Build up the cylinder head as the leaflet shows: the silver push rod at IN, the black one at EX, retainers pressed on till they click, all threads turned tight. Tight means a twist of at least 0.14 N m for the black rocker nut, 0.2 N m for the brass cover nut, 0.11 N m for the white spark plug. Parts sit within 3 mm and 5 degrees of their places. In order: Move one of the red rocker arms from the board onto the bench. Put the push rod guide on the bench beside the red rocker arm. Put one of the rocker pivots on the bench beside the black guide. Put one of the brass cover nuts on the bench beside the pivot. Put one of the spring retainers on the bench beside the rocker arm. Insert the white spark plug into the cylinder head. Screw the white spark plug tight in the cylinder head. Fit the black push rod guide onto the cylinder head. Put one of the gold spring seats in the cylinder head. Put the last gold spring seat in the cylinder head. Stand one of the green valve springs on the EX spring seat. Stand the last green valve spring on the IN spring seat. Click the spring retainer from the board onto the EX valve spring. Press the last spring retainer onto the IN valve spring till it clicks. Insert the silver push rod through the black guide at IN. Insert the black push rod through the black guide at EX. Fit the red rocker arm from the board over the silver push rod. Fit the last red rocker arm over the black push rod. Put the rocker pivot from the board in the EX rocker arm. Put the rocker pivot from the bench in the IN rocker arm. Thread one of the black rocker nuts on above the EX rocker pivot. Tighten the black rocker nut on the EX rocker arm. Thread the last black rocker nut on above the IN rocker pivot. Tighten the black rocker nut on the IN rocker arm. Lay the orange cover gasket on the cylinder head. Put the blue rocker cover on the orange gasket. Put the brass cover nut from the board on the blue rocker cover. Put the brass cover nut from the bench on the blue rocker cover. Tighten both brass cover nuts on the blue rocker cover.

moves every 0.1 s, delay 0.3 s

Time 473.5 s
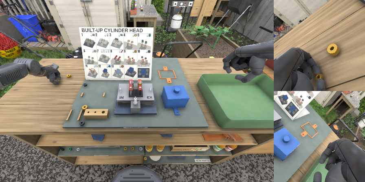C548 R580563323501600500474500597010t517529607i518564608m506544574r490540566l479539559e634542251 L371625385500600500518500402002t518467606i518441607m507457571r490460563l479461557e382557292 E500545

Lm500500497r500500497l500500498
L495502505
Lm500500497r500499497l500499498
L495500505
L495496505
L497489504m500499499r499499499l500499499
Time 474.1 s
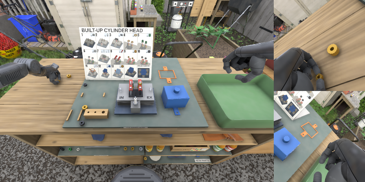C548 R580563323501600500474500597010t517529607i518564608m506544574r490540566l479539559e634542251 L371625385500600500518500402002t517466606i518441608m506457566r491460559l479461553e382557292 E500545

L499480504500501500500
L507475501500504500500e480474474
L520474497499507500500m500499499r500498499l500499499
L534478491499510500500
L546483488499513499500
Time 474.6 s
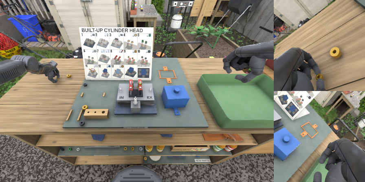C548 R580563323501600500474500597010t517529607i518564608m506544574r490540566l479539559e635542250 L372619384500600500517500402002t517466606i518441608m506456563r490459557l479459551e381555291 E500545

L553486485499515499500
L556486485499516499500e483485473
L556486484500516500500e488484477
L557486484500516499500
L556488484499516499500
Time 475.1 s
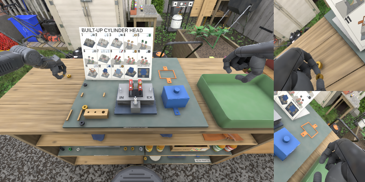C547 R580563323501600500474500597010t517529607i518564608m506544574r490540566l479539559e634541251 L395607377500600500495500400003t517466606i518441608m506455562r490457556l478458550e376546284 E500545

L556486485499516499500
L555487485499516500500e498487493
L556486485499516500500e500484495
L556486485499516499500e501486497
L555487485499515499500e504488501
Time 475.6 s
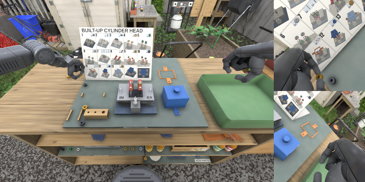C547 R580563324501600500474500597010t517529607i518564608m506544574r490540566l479539559e634541251 L426599367500600500466500406003t517466606i518441608m506455562r490457556l478458550e378541285 E500545

L556486485499515499500e507484503
L556486485500516500500
L557486484500516499500
L556486484499516499500
L553488485499515500500e519482510
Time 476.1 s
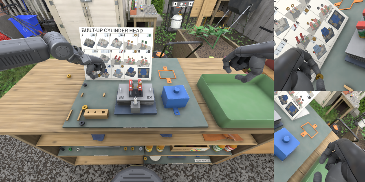C547 R580563324501600500474500597010t517529607i518564608m506544574r490540566l479539559e634541251 L454591359500600500444500417003t517466606i518441608m506455562r490457556l478458550e384536291 E500545

L549491487500514500500e520481509
L540498490500511499500
L525506495499507499500
L513511498499504499500
L504510501
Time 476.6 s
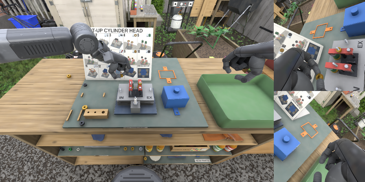C547 R580563324501600500474500597010t517529607i518564608m506544574r490540566l479539559e634541251 L486584349499600500421500438003t517466606i518441608m506455562r490457556l478458550e399531303 E500545

L500507502
R499500502
hold
hold
hold
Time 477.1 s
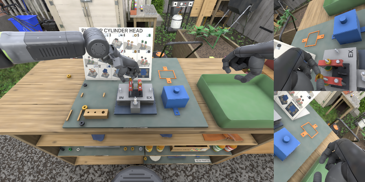C547 R580563323501600500474500596010t517529607i518564608m506544574r490540566l479539559e634541251 L491588347500600500418500442003t517466606i518441608m506455562r490457556l478458550e401533305 E500545

Li502509495
hold
L500500504
hold
L500500504
hold
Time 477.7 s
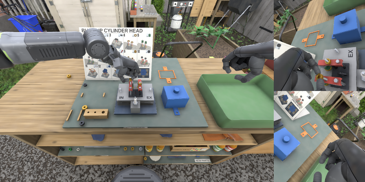C547 R580563324501600500474500597010t517529607i518564608m506544574r490540566l479539559e634541251 L491588347500600500418500442003t517466606i519442608m506455562r490457556l478458550e401533305 E500545

hold
L499501502502500500500
L499502502504500499500
L499503502505500498500
L499505503505500498500
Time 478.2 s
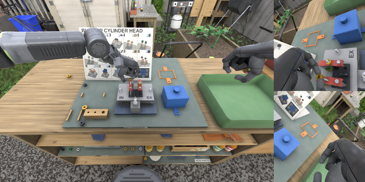C547 R580563324501600500474500597010t517529607i518564608m506544574r490540566l479539559e634541251 L491588347500600500418500442003t517466606i519442608m506455562r490457556l478458550e401533305 E500545

L499507503503500499500
L499508503
L499509503
L499509503500500500500
L499507502e494490493
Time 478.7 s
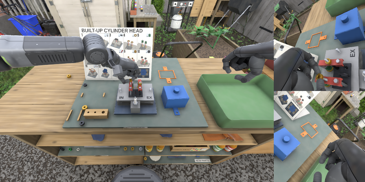C547 R580563324501600500474500597010t517529607i518564608m506544574r490540566l479539559e634541251 L491590347502600507419506442003t517466606i519442608m506455562r490457556l478458550e399534304 E500545

L499505502
L499503503
hold
hold
hold
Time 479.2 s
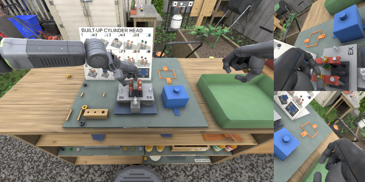C547 R580563323501600500474500597010t517529607i518564608m506544574r490540566l479539559e634541251 L491593347502600508419506442003t517466606i519442608m506455562r490457556l478458550e399534304 E500545

L499502503
L499503503
L499504503
L499504503
hold
Lt500496498i501507496
L499501502t500498500i500502499
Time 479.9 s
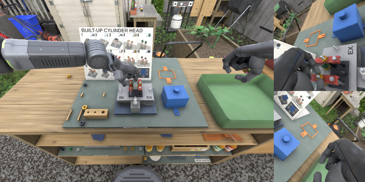C547 R580563323501600500474500597010t517529607i518564608m506544574r490540566l479539559e634541251 L491594347502600508419506442003t517466606i519442608m506455562r490457556l478458550e400535305 E500545

Lt500501500i500499500
Lt500502500
Lt500502500i500498500
Lt500503500i500498500
Lt500503500i500497500
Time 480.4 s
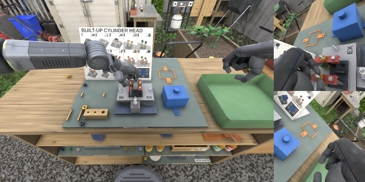C547 R580563323501600500474500596010t517529607i518564608m506544574r490540566l479539559e634541251 L491595347502600508419506442004t517467607i518441608m506455562r490457556l478458550e400535305 E500545

Lt500501500i499497500m500501504r500501502l500501501
Lm500502507r500502506l501502505
Lm500501509r500501504l500502504
Lr500503504l501501506
Lm500499504r500502504l500501504
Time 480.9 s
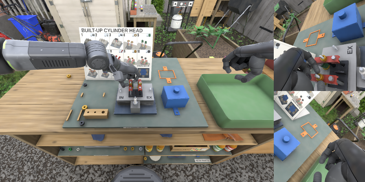C547 R580563323501600500474500597010t517529607i518564608m506544574r490540566l479539559e634541251 L491595347502600508419506442009t517471606i518437608m506456563r490457556l478458551e400535305 E500545

Lm500500502l501501504
L499500503m500500502l500500502
L499494503r500500502
L499488503
L499484503r500499501
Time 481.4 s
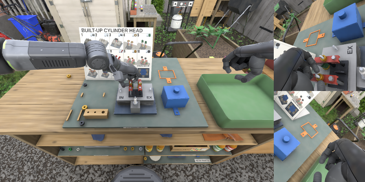C547 R580563323501600500474500597010t517529607i518564608m506544574r490540566l479539559e634541251 L491595347502600508419506442009t517470606i518436608m506457573r490461564l479461558e400535305 E500545

L499483503r500499501
L499489503
hold
hold
hold
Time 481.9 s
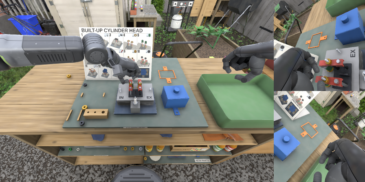C547 R580563323501600500474500596010t517529607i518564608m506544574r490540566l479539559e634541251 L491587348502600508419506442009t517470606i518436608m506457574r490460566l478461559e399532304 E500545

Lt500501501i500499502m500500501
Lt501507509i499491510m499499512
Lt501522517i501476517m498489532
Lt498534515i505465513m499460546
Lt499533507i506473505m501439536
Lt498519500i505488499m502452517
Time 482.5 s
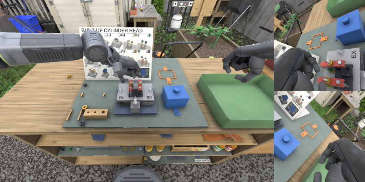C547 R580563323501600500474500596010t517529607i518564608m506544574r490540566l479539559e634541251 L491587347502600508419506442016t518475612i517429616m506457582r490460566l478461559e399532304 E500545

Lt498509498i503494498m501473502
Lm500492499
hold
hold
hold
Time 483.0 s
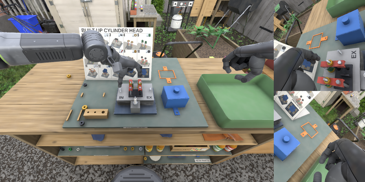C547 R580563323501600500474500596010t517529607i518564608m506544574r490540566l479539559e634541251 L491587347502600508419506442096t515512623i524395624m506394625r490460566l478461559e399532304 E500545

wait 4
L498500502t500497501i500502501m500501500
L497498503500499500500t500488501i500511501m500507500
L494495504500496500500t500483501i500516501m500512500
L487495507499490500500t500485501m500513500e490482486
L479498510499484500500t500487500i500510500m500513500
L471504513499477500500t500488500i500512500m500512500
L465509514498472500500t500489500i500513500m500512500
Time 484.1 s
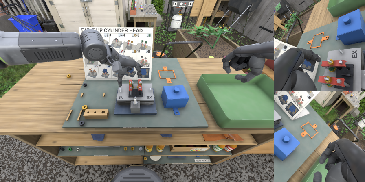C547 R580563323501600500474500597010t517529607i518564608m506544574r490540566l479539559e634541251 L490586348502600508420506440083t515501624i524405626m506401625r490460566l478461559e399532303 E500545

L461511516498469499500t500489500i500512500m500512500
L461512516499469499500t500491500i500505500m500512500
L461512516499468500500t500498500i500505500m500505500e489494488
L462512516498468500500t501498500i500504500m500504500e493491490
L462512516498469500500i500502500m500501500
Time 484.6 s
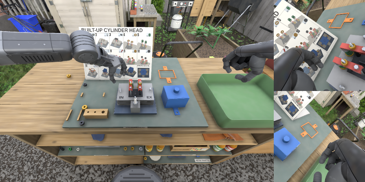C548 R580562323501600500474500596010t517529607i518564608m506544574r490540566l479539559e634541251 L472588354500600506457505410042t514481624i524425625m506423625r490460566l478461559e393530298 E500545

L461513516498469500500t501493499i499503499m500504499r500500498l500500499
L461513516499469499500t500500499i500501500m501500500r499500500l501500500
L460513516499468499500t500496500i500503500m500502500r500500499
L461513515499469499500t499502501i500499501m500500501r500500501l500500501e495496494
L462513515499469500500t500497500i500501500m500502500l500501500
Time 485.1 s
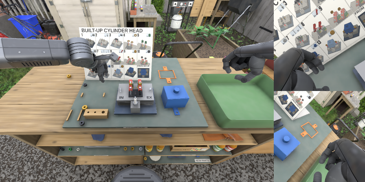C547 R580563324501600500474500597010t517529607i518564608m506544574r490540566l479539559e634541251 L454594360498600503508503400033t515477624i524429625m506428625r490460566l478461559e392530298 E500545

L461512516499469500500t500502500i500499500m500499500
L461513516499469499500i500499500m500499500
L464515515499472499500m500499500
L470517513499476499500l500499500e497501498
L478518510500483500500e495499496
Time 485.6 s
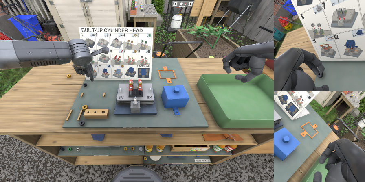C547 R580563323501600500474500597010t517529607i518564608m506544574r490540566l479539559e634541251 L434599367499600501561501421029t515475624i524431625m506430625r490460566l479461559e394533300 E500545

L487518507500490500500
L494515504
L497511503500499500500
L499506503
hold
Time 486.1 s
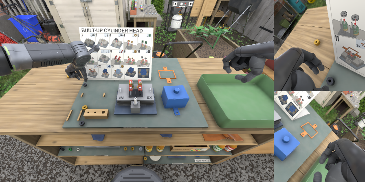C547 R580563323501600500474500597010t517529607i518564608m506544574r490540566l479539559e634541251 L420607372500600500586500449033t515477624i524429625m506429625r490460566l478461559e397539304 E500545

hold
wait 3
L499503502
hold
hold
L498502503
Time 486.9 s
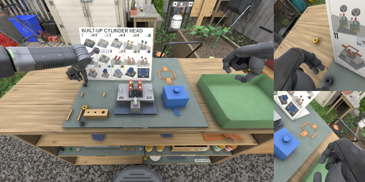C547 R580563323501600500474500597010t517529607i518564608m506544574r490540566l479539559e634541251 L420610372500600500586500450033t515477624i524429625m506429625r490460566l478461559e397540304 E500545

hold
L499503503
L499507503
L499512504
L499516504
L499517503
L499515503
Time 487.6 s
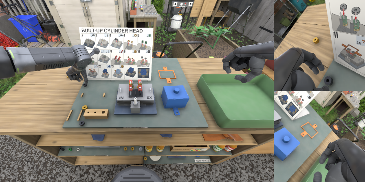C547 R580563323501600500474500597010t517529607i518564608m506544574r490540566l479539559e634541251 L420611372500600500586500450033t515477624i524429625m506429625r490460566l478461559e397541304 E500545

L499510503
L499506502
hold
hold
Lt500498500i500503500m500502500
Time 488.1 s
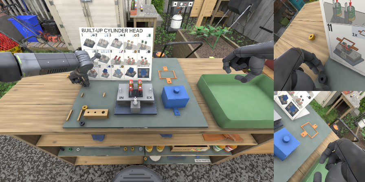C547 R580563323501600500474500596010t517529607i518564608m506544574r490540566l479539559e634541251 L420617372500600500586500450033t515477624i524429625m506429625r490460566l478461559e397544305 E500545

Lt500496500i500505500m500505500
Lt500496500i500505500
Lt500496500i500506500m500505500
Lt500497500i500506500m500505500
Lt500497500i500506500m500505500
Lt500497500i500506500m500505500
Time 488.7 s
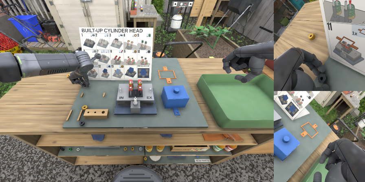C547 R580563323501600500474500597010t517529607i518564608m506544574r490540566l479539559e634541251 L420617372500600500586500450025t515474624i524434626m506433625r490460566l478461559e397544305 E500545

Lt500501500i500501499m500505500
Li500500499m500505500
L499503503t500497499i500503499m500501499
Lt501490498i499506499m500501498r500500499l500500499
Lt500489498i499506499m500501499r500500497l501500497
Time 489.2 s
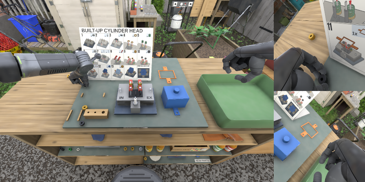C547 R580563323501600500474500597010t517529607i518564608m506544574r490540566l479539559e634541251 L420617372500600500586500450017t515473624i524440625m506441626r490460566l478461559e397544305 E500545

Lt501489498m500503499
L499502503i499506498m500504498r500500497l501499497
L499501503t502490497i499507498m500505498r500500497
Lr500500497l500500498
Lt502489497r500500497l500500498
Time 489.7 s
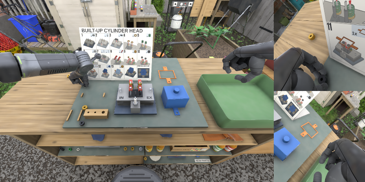C547 R580563323501600500474500597010t517529607i518564608m506544574r490540566l479539559e634541251 L420617372500600500586500450014t515470624i524441626m506440625r490460564l479461557e397544305 E500545

Lr500500497l500500498
Ll500499498
L498501503t501488497i498507497r500499498l500499498
L498498503
L499494503t502487497i498508497r500499499l500499499
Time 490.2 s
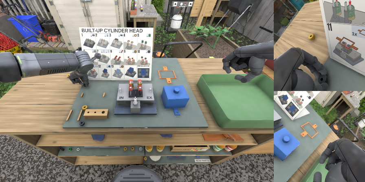C547 R580563323501600500474500596010t517529607i518564608m506544574r490540566l479539559e634541251 L420617372500600500586500450014t515470624i524442626m507441625r490460559l479460553e397544305 E500545

Re503511487 L501485502r499499499l500499499e490480489
L505477501499499500500m499505498
L517472497499498500500r500499499
L529472494500496500500t502486496r500499499
L542476490500494500500r500498499
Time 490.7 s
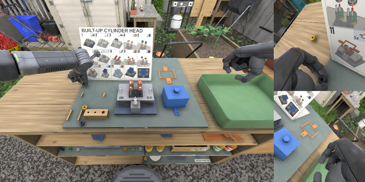C548 R580563323501600500474500597010t517529607i518564608m506544574r490540566l479539559e634541250 L420612372500600500587500450014t515470624i524442625m507441625r490459557l478458551e398540304 E500545

L551480487499493500500i498509497e518478504
L556482485499493500500e526475506
L556482485499493500500
L556483485499493500500
L558482485499493500500e537475503
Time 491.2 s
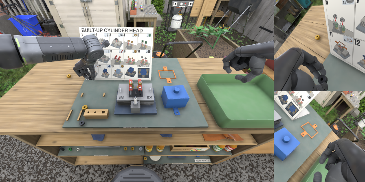C547 R580563323501600500474500597010t517529607i518564608m506544574r490540566l479539559e634541250 L438599367500600500590500457014t515470624i524442625m506441625r490457556l478458551e406534308 E500545

L558482485500493500500e542469499
L558482485500493499500e544473498
L557482485499493499500e544476495
L556482485499493499500e548475491
L553486486500493500500e544485492
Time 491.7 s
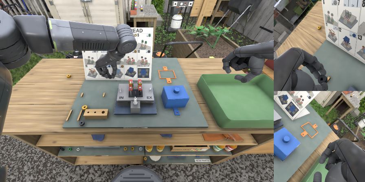C548 R580563323501600500474501596010t517529607i518564608m506544574r490540566l479539559e634541251 L471587356499600501595501470014t515470624i524442625m506441625r490457556l478458551e433524313 E500545

L547491488500494500500e534502498
L534500493499496499500e520509501
L520508498499498499500e511505500
L510511501
L503509502
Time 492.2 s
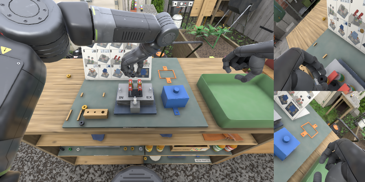C547 R579562323501600500474500597010t517529607i518564608m506544574r490540566l479539559e633541251 L496580348499600500598501481014t515470624i524442625m506441625r490457556l478458551e453524313 E500545

L501506502
hold
hold
hold
L501503503501500500500
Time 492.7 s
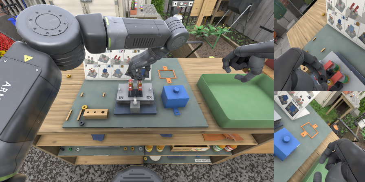C548 R579562323501600500474500596010t517529607i518564608m506544574r490540566l479539559e634541251 L502583347500600500599500483014t515470624i524442625m506441625r490457556l478458551e457528314 E500545

L501504503502499500500e494495499
L501506502502500499500e492496500
L501508503502500499500e494496500
L500509503e494497500
L500508502
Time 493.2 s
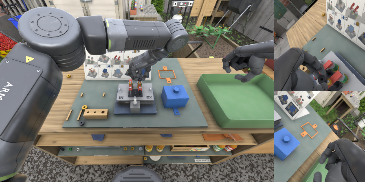C547 R580563324501600500474500597010t517529607i518564608m506544574r490540566l479539559e634541251 L502584347500600502599500483014t515470624i524442625m506441625r490457556l478458551e456530315 E500545

L501506502
L501506503
hold
hold
L500503502500515500500t502485495i498511496
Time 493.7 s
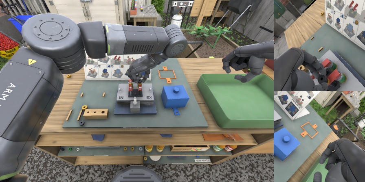C547 R580563323501600500474500596010t517529607i518564608m506544574r490540566l479539559e634541251 L502587347500600503599500483014t515470624i524442626m506441625r490457556l478458551e456532315 E500545

L500503503500533500500t502484495m500505498
L500502503500547499500e468467492
L500502503499555499500
L500503502499559500500
L500502503500559500500
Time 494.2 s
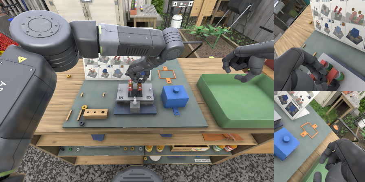C547 R579563324501600500474500596010t517529607i518564608m506544574r490540566l479539559e634541251 L502587347502600504584501446013t514470624i524442625m506441625r490457556l478458551e448528315 E500545

L501502503500561499500
L501502502499560499500e445503489
L500503502500555499500
L501503502500552499500
L501502502500549500500
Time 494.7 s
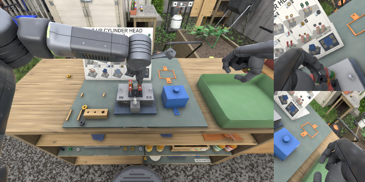C547 R580563324501600500474500596010t517529607i518564608m506544574r490540566l479539559e634541251 L502587347503600500492500400013t515470624i524442625m506442625r490457556l478458551e421528313 E500545

L500502502500544500500e479508493
L500502502499542499500
L500502502499541499500e492511499
L500502503499541500500
L500502503500540500500
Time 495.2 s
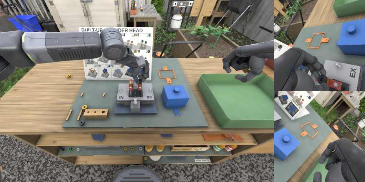C547 R580563324501600500474500597010t517529607i518564608m506544574r490540566l479539559e634541251 L503587347502600498424500434013t515470624i524442625m506441625r490457556l478458551e410536310 E500545

L500502503500544500500e511514506
L500502503499549500500
L500502504499555500500
L500502504499558500500e545501511
L501502505500557500500e550493508
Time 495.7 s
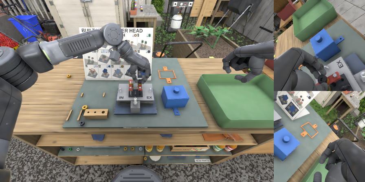C547 R580563324501600500474500597010t517529607i518564608m506544574r490540566l479539559e634541251 L503587347500600497400500506013t515470624i524442625m506441625r490457556l478458551e414548314 E500545

L501502506500553500500e548490503
L501502507500540500500
L501502507500519501500i497512495m500504499
hold
hold
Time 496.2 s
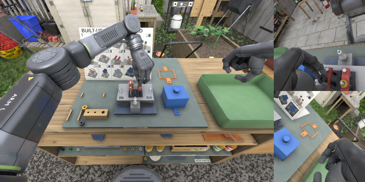C547 R580563323501600500474500597010t517529607i518564608m506544574r490540566l479539559e634541251 L502587346499600498453501588013t516470624i524442625m506442625r490457556l478458551e446550320 E500545

hold
L502502507500499501500t500492498i499506498m500502499
L502502507500495501500t501500500i500501500m500501500
L502502507499484500500t500501500i500499500m500499500
L501502506498471500500t500502500i500499500m500498500
